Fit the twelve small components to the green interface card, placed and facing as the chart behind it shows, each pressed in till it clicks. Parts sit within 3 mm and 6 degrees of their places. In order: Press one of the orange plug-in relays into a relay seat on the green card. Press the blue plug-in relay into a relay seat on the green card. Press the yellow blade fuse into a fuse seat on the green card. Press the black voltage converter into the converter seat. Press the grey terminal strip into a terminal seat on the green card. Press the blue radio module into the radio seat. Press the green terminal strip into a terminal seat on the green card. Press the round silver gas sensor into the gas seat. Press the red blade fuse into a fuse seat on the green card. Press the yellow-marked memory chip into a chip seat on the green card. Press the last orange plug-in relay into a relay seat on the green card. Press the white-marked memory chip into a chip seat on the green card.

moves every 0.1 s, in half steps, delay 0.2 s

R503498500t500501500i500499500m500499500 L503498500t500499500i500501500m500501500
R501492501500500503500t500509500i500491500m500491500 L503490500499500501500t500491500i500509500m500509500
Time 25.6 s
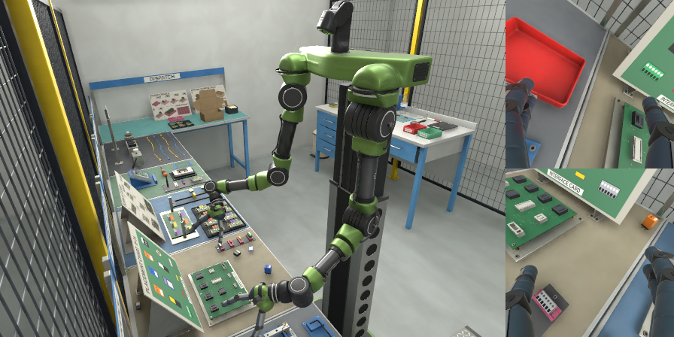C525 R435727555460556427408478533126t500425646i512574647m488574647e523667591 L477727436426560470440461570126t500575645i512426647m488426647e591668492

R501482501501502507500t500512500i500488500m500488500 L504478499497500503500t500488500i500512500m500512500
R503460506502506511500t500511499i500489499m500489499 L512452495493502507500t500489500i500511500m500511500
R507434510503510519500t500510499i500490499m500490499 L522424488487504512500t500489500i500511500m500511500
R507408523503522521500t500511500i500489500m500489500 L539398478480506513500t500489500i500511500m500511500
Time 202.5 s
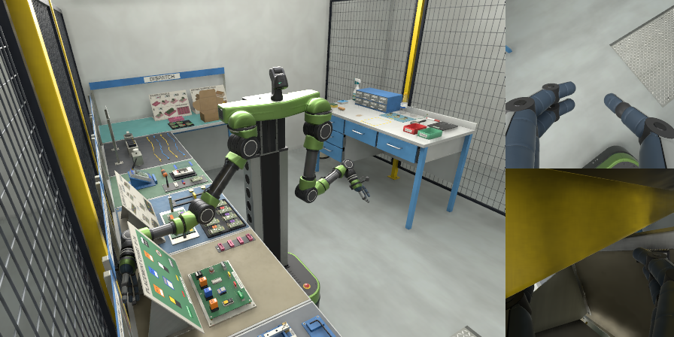C525 R374731469516570431487571569124t500425646i512560647m488574647e430705573 L666762679560579492478506403035t500526646i512475647m488475646e567732653

hold
R503494503
R504492502497500497500
R506490500496500496500
R504488499494500497500
R503488497493500498500
R503488497492498500500
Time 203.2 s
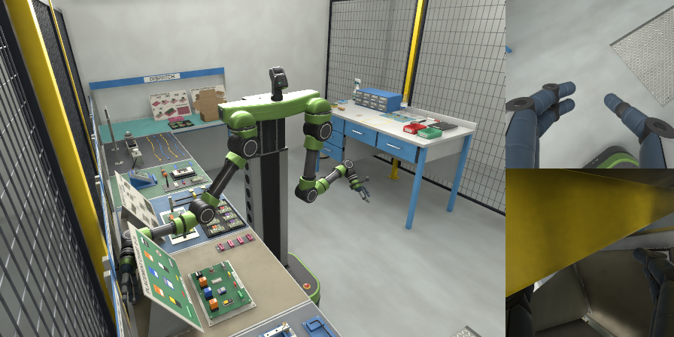C525 R374730468517569430487572568124t500425646i512560647m488574647e430706573 L666762679560579492478506403035t500526646i512475647m488475646e567732653

R504490496493498501500
R504490496491496502500
R504492496491496505500
R504492496490496507500
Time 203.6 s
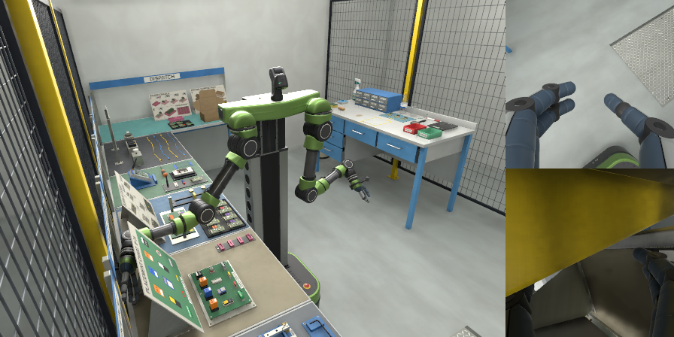C525 R374729468517567428487574566124t500425646i512560647m488574647e430705574 L666762679560579492478506403035t500526646i512475647m488475646e567732653

R504494496490496507500
R504494496490494507500
R504494496488494508500
R504494496488494508500
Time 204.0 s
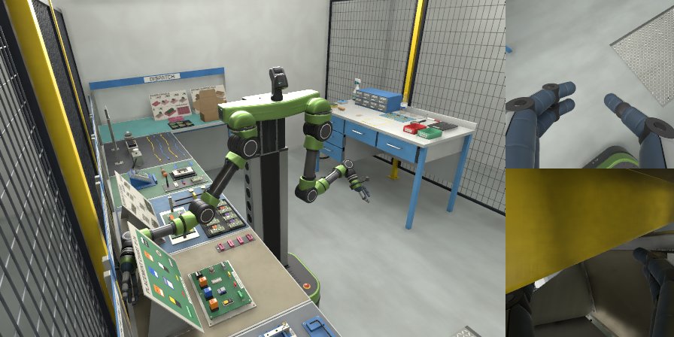C525 R375728466517563425484577561124t500425646i512560647m488574647e430705573 L666762679560579492478506403035t500526646i512475647m488475646e567732653

R504496496488494508500
R504496496491496508500
R504496496491496508500
R502498496493496507500
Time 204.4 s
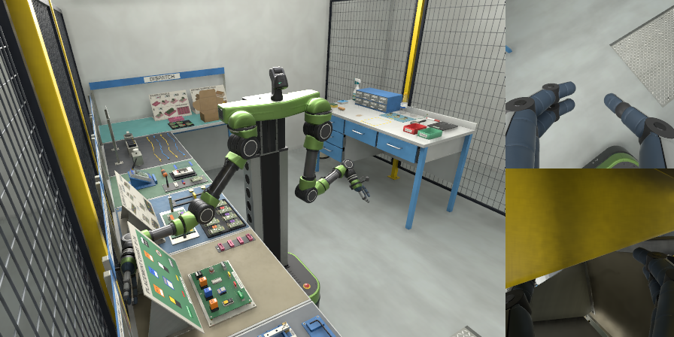C525 R376727465517560421478580556124t500425646i512560647m488574647e430705573 L666762679560579492478506403035t500526646i512475647m488475646e567732653

R502500496494498505500
R502502496496498504500
R501506499
R500508500
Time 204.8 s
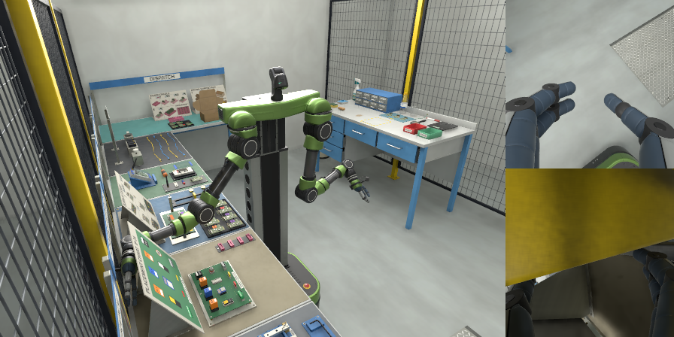C525 R376727464516557419474581552124t500425646i512560647m488574647e429704573 L666762679560579492478506403035t500526646i512475647m488475646e567732653

R500506503500500503500
R500502506501500504500
R500500508504500504500
R499500511505498506500
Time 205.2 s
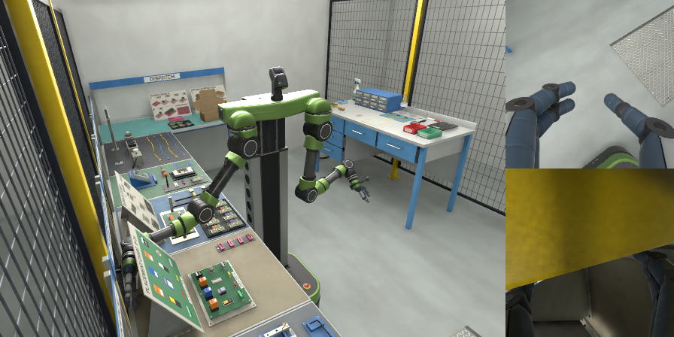C525 R376729464516556419473582551124t500425646i512560647m488574647e429704572 L666762679560579492478506403035t500526646i512475647m488475646e567732653

R499498511505498506500
R501500510507498505500
R500500508508500506500
R500500508508500506500
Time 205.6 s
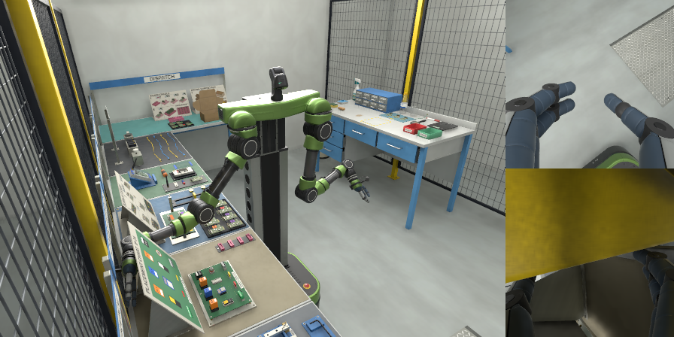C525 R375729465515559420470579553124t500425646i512560647m488574647e429704573 L666762679560579492478506403035t500526646i512475647m488475646e567732653

R500500508508500506500
R500500508507500505500
R497500508508502503500
R495498510507504502500
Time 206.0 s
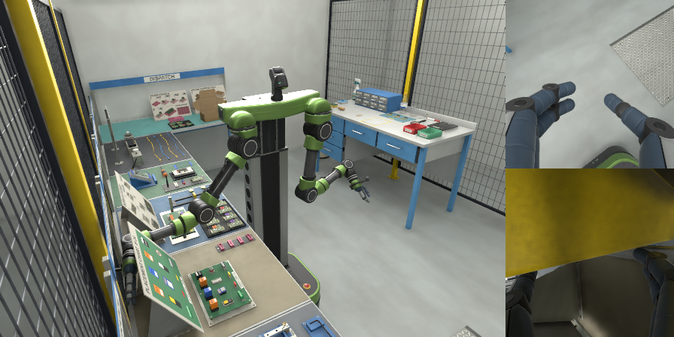C525 R375730466513562423468576556124t500425646i512560647m488574647e430705573 L666762679560579492478506403035t500526646i512475647m488475646e567732653

R494498508507506502500
R492500510506508500500
R492500510506510500500
R491500511507512499500
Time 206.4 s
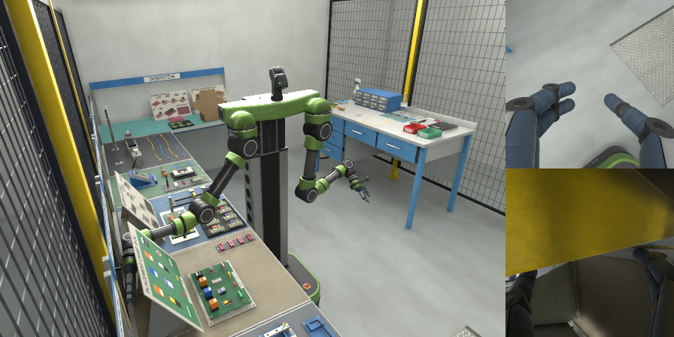C525 R374730467511566426468573560124t500425646i512560647m488574647e430705573 L666762679560579492478506403035t500526646i512475647m488475646e567732653

R490498509504514499500
R490498509504514499500
R493498507
R497498506503506500500
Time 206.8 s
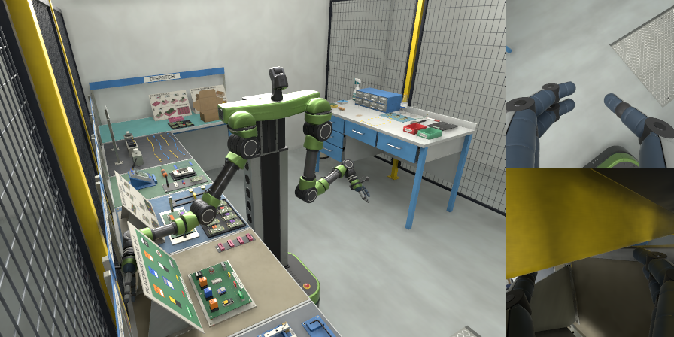C525 R373730468507568427472571564124t500425646i512560647m488574647e431707574 L666762679560579492478506403035t500526646i512475647m488475646e567732653

hold
hold
hold
Rt500503500
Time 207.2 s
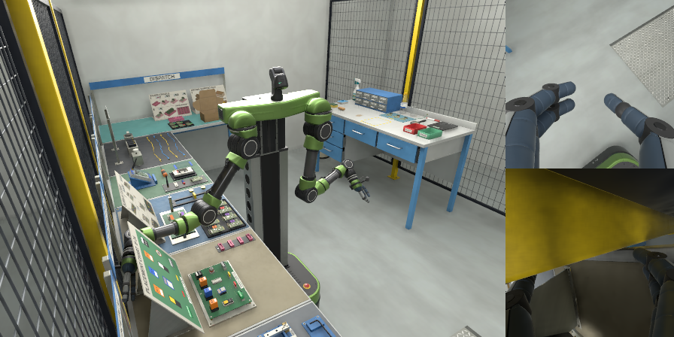C525 R372731469504569428475570567124t500425646i512560647m488574647e432708575 L666762679560579492478506403035t500526646i512475647m488475646e567732653

Rt500511501
Rt500527505
Rt500547503
Rt500546499
Rt500535495
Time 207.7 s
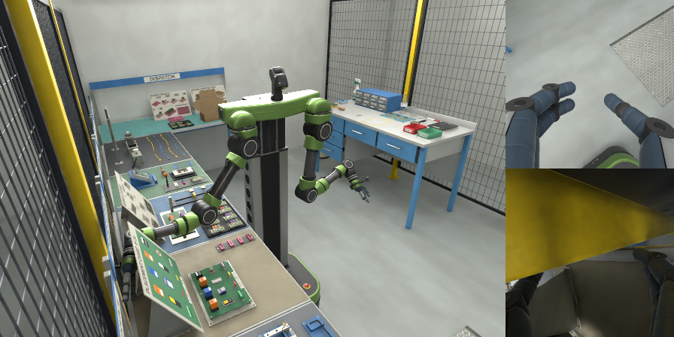C525 R372731469504570428475570567112t500438648i512560647m488574647e432708575 L666762679560579492478506403035t500526646i512475647m488475646e567732653

hold
Rt500507498
hold
hold
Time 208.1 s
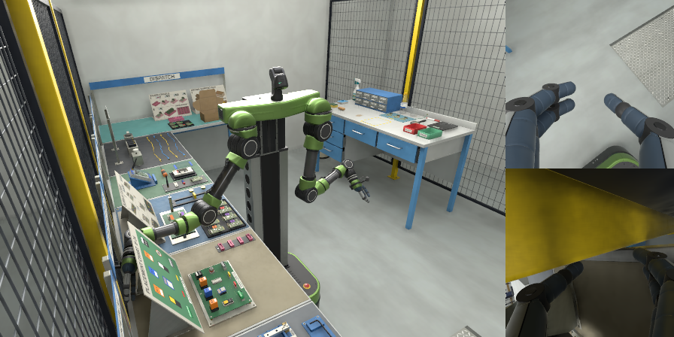C525 R372731469504570428475570567064t500485646i512560647m488574647e432708575 L666762679560579492478506403035t500526646i512475647m488475646e567732653

R500498503501500499500
R496500504507500496500
R494502505512500495500
R493502507512500495500
R493502507510500496500
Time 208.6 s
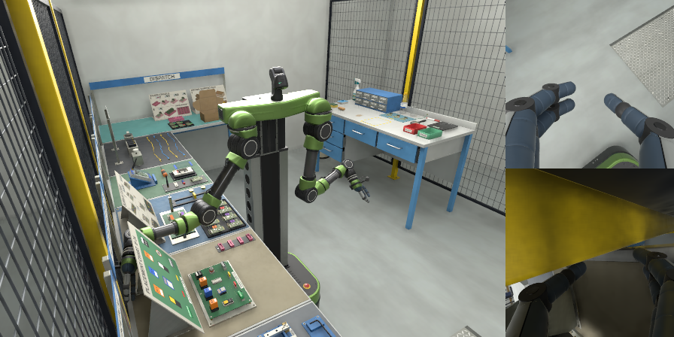C525 R371731469504571430475569568062t500487646i512560647m488574647e432708575 L666762679560579492478506403035t500526646i512475647m488475646e567732653

R495500507509500498500
R497500508508500500500
R497500508507500502500
R497500511507500502500
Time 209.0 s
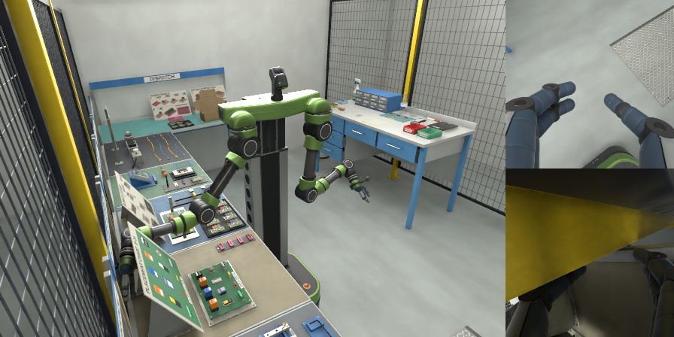C525 R370732470506575434477565572062t500487646i512560647m488574647e430706574 L666762679560579492478506403035t500526646i512475647m488475646e567732653

R497500511506500503500
R497500511506500503500
R497500511
R497500511504500502500
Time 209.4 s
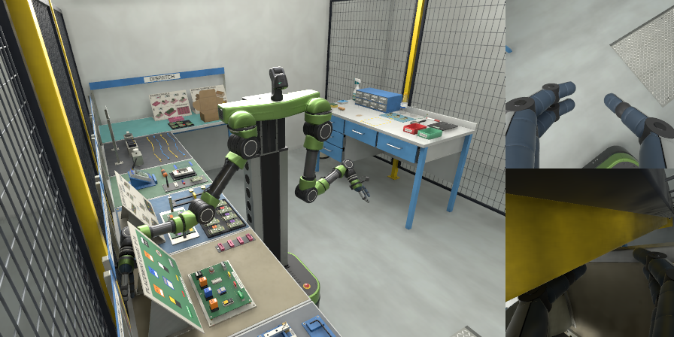C525 R369732471505577437476562574062t500487646i512560647m488574647e430705573 L666762679560579492478506403035t500526646i512475647m488475646e567732653

R497498511
R496498514
R496496514
R496498514499502501500
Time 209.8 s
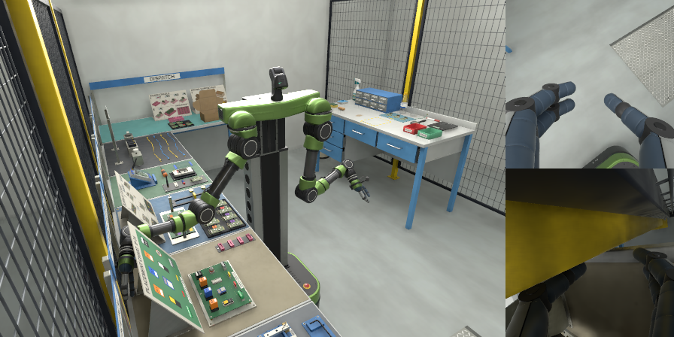C525 R369732473504579438476561576062t500487646i512560647m488574647e430705574 L666762679560579492478506403035t500526646i512475647m488475646e567732653

R496496514
R496498514
R495496512
R495498512
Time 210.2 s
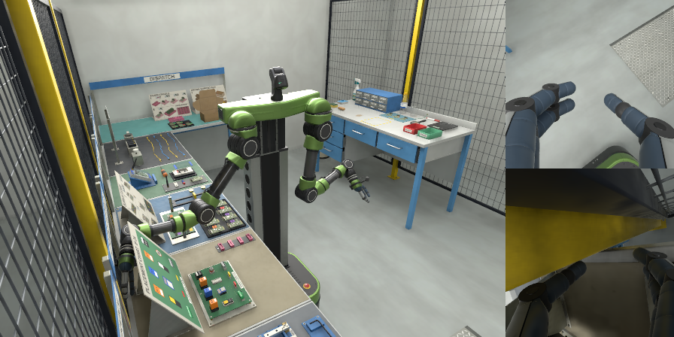C525 R368732475503578438476561576062t500487646i512560647m488574647e430706575 L666762679560579492478506403035t500526646i512475647m488475646e567732653

R495498512501498501500
R496498514
R498498513503498503500
R498498513503498503500
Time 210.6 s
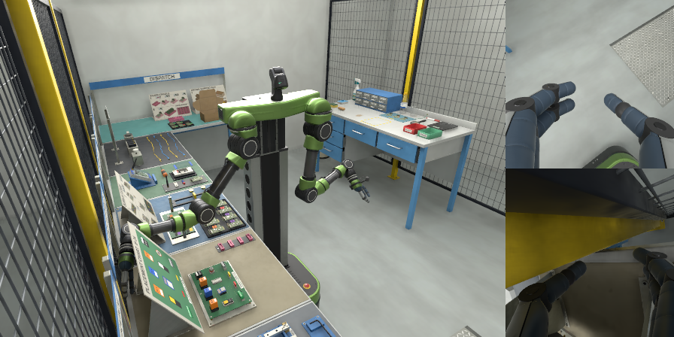C525 R367733476503579438475561576062t500487646i512560647m488574647e430707576 L666762679560579492478506403035t500526646i512475647m488475646e567732653

R498500510503498503500
R497500511504498504500
R498500510
R499498511506500503500
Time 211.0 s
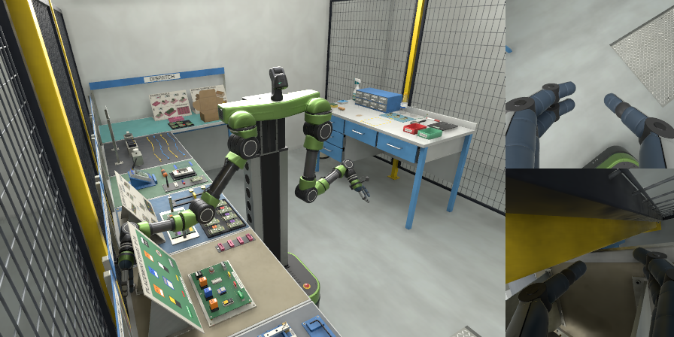C525 R366733478503580439474559576062t500487646i512560647m488574647e429707576 L666762679560579492478506403035t500526646i512475647m488475646e567732653

R499500511506500503500
R499500511507498505500
R499502511507498505500
hold
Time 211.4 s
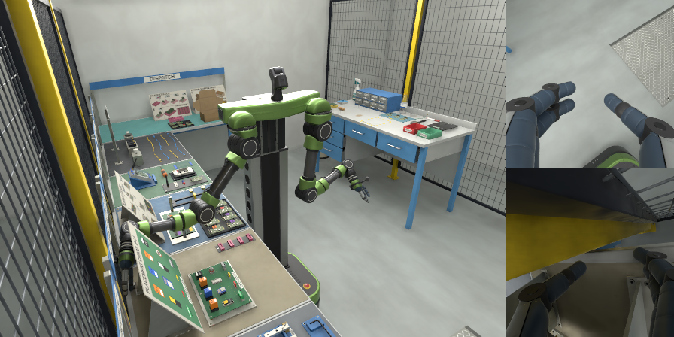C525 R366733479501581442472556578062t500487646i512560647m488574647e430707577 L666762679560579492478506403035t500526646i512475647m488475646e567732653

R500498506
hold
hold
hold
hold
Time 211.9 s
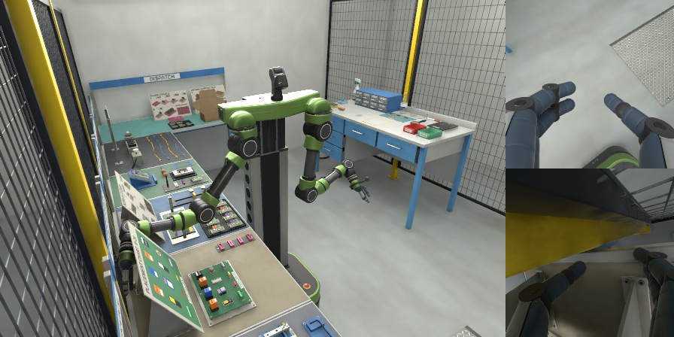C525 R366734481500583444471554579062t500487646i512560647m488574647e429707577 L666762679560579492478506403035t500526646i512475647m488475646e567732653

Rm500494500
Rm500490502
Rm500489502
Rm500488501
Rm500490500
Rm500491499
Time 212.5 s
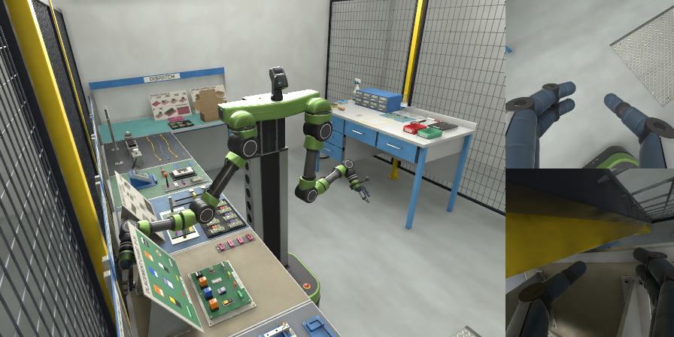C525 R366733481500583444471554579057t500487646i512560647m488563648e429707577 L666762679560579492478506403035t500526646i512475647m488475646e567732653

Rm500491498
hold
Rm500496499
hold
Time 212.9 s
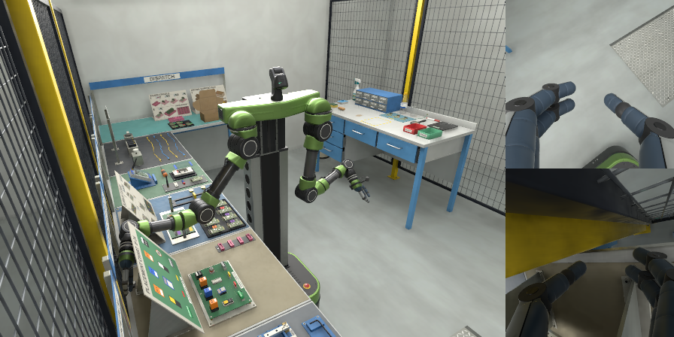C525 R366733480500583444471554579050t500487646i512560647m488550647e429707577 L666762679560579492478506403035t500526646i512475647m488475646e567732653

hold
R500498503501500501500
R498498504503502506500
R497496506504506507500
R494498508504508507500
R494500511503512506500
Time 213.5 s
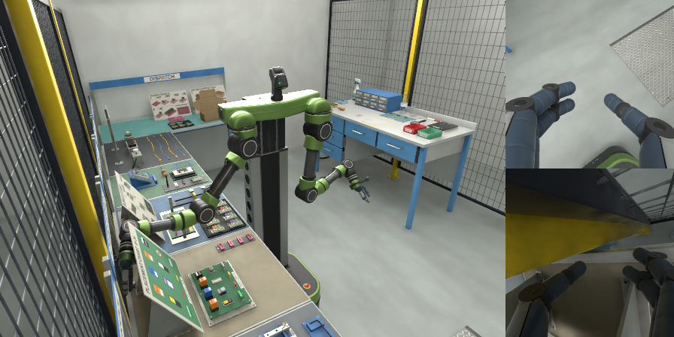C525 R365733481499583445470553580049t500487646i512560647m488548647e430707576 L666762679560579492478506403035t500526646i512475647m488475646e567732653

R495502512500514506500
R495504512498516504500
R497504511497516503500
R498506513496516498500
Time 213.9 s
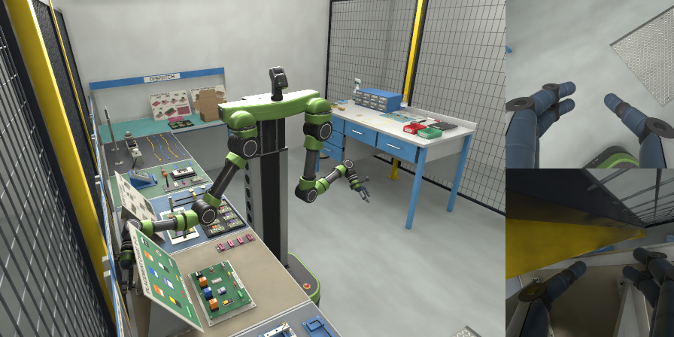C525 R364734482493584446474551582049t500487646i512560647m488548647e432709577 L666762679560579492478506403035t500526646i512475647m488475646e567732653

R499506511496516498500
R501508513494516497500
R502508511493514498500
R501506510494512500500
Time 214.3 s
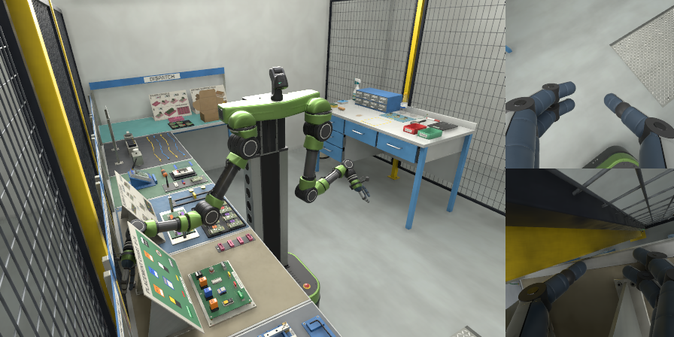C525 R363735484488583445481552583049t500487646i512560647m488548647e435712580 L666762679560579492478506403035t500526646i512475647m488475646e567732653

R501504507496510498500
R501502507499506499500
R502502509503502497500
R504502513507500496500
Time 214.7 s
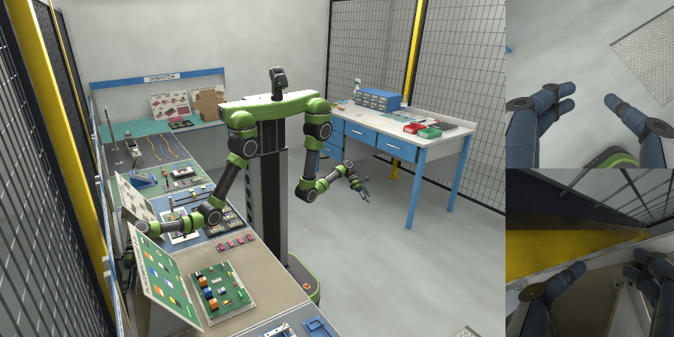C525 R363736485485581444487555583049t500487646i512560647m488548647e437715582 L666762679560579492478506403035t500526646i512475647m488475646e567732653

R503500516512500495500
R503500516513498494500
R505500514514498495500
R505502514513496496500
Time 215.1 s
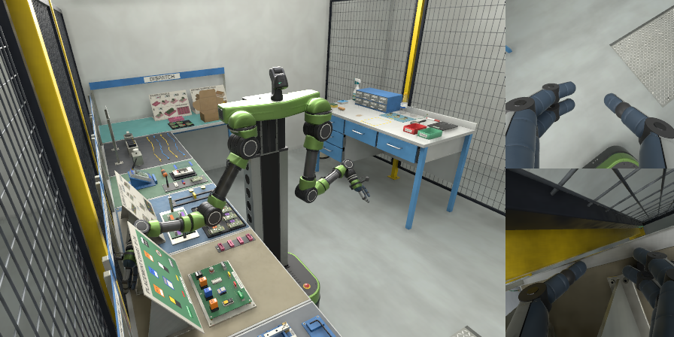C525 R364737486487584447489552585049t500487646i512559647m488548647e437715582 L666762679560579492478506403035t500526646i512475647m488475646e567732653

R505502514513498496500
R505502514512498495500
R505500514512498495500
R506500516512496495500
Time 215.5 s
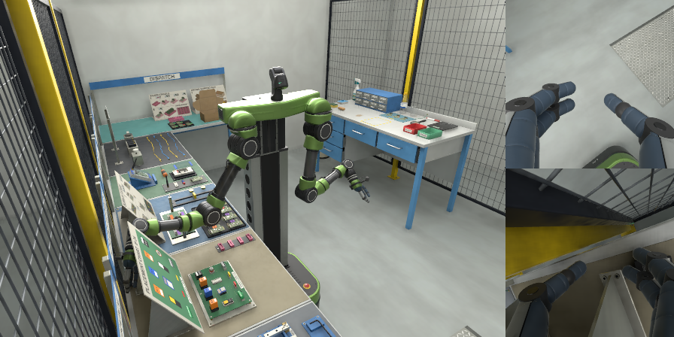C525 R364738489490588453489545588049t500487646i512559647m488548647e436714581 L666762679560579492478506403035t500526646i512475647m488475646e567732653

R505502517510496496500
R505502517510498496500
R505502514510498496500
R505500514510498496500
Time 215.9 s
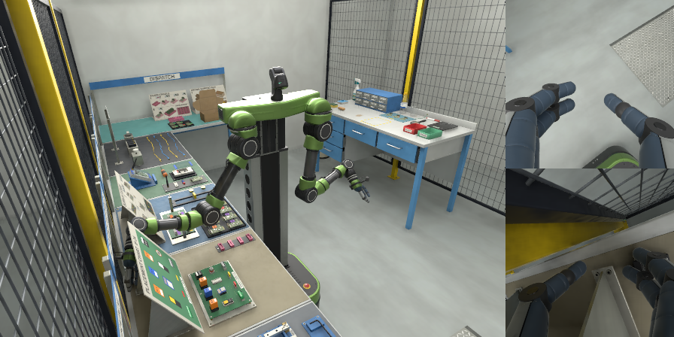C525 R365738491493591459488540591049t500487646i512559647m488548647e435713580 L666762679560579492478506403035t500526646i512475647m488475646e567732653

R505500514510498496500
R505500514510498496500
R505500514509498498500
R505502514509498498500
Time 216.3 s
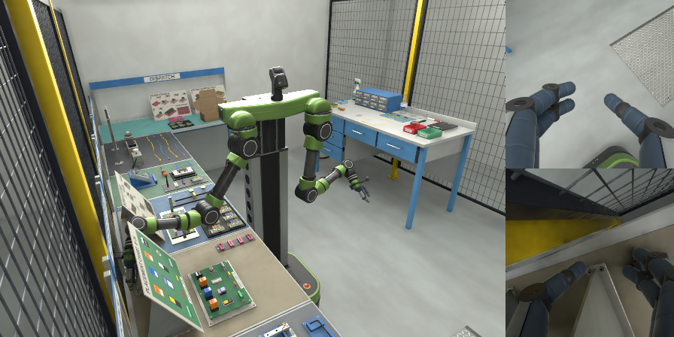C525 R366739493495593464488535593049t500487646i512559647m488548647e434712580 L666762679560579492478506403035t500526646i512475647m488475646e567732653

R506502516507498496500
R505500517507500496500
R505500517509500498500
R503500516509502498500
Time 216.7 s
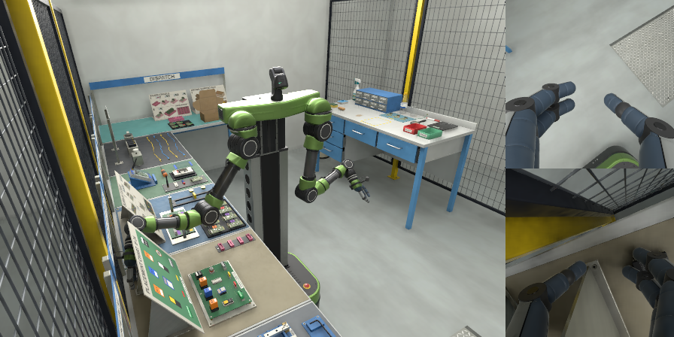C525 R367740495497595468488531594049t500487646i512559647m488548647e434712580 L666762679560579492478506403035t500526646i512475647m488475646e567732653

R503502516509502498500
R503502516507502496500
R503502516507502496500
R503500516507502496500
